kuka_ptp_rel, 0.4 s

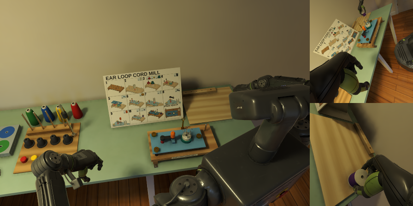R joints 85 81 -109 90 101 -29 -18, 468 -456 809, 0 1 -100, 95 32 0, 26, tips 15 18 124, 15 75 125, 6 44 66, -9 40 59, -21 40 53. L joints 76 99 -68 102 127 -80 -62, 331 431 997, -1 -1 -100, -40 92 0, 25, tips 15 -19 125, 15 -74 125, 7 -44 74, -10 -40 66, -21 -39 60. Torso joints 379. Base. Camera -144 405 1770, 63 -32 -71, -48 -88 -3

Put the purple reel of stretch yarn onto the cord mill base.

R: PTP_REL {A1 3.34, A2 2.63, A3 2.82, A4 12.68, A5 -11.74, A6 -5.86, A7 12.80}
R: GRIP(11.6)
R: SET_middle({middle_x 0.0, middle_y 0.5, middle_z -1.6})
R: SET_ring({ring_x -0.4, ring_y 0.8, ring_z -0.9})
R: SET_little({little_x -0.4, little_y 1.1, little_z -1.7})
L: GRIP(24.7)
